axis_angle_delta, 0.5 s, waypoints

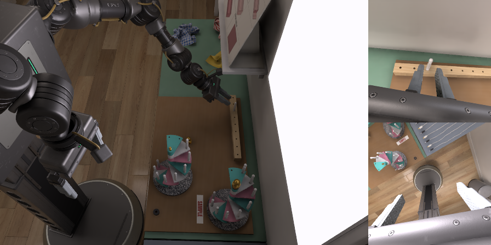R 369 -117 575, 0 0 -100, 0 -100 0, 110. L 582 530 106, 77 8 -63, 10 -99 0, 24. Base. Camera 651 -323 1140, -17 54 -82, 96 29 -1

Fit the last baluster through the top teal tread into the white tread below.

right position: 0.0 -0.1 0.0
left position: 3.4 0.3 -2.8; rotation: 0.18 -0.46 0.87 2.0
base: 0.0 0.0 0.0
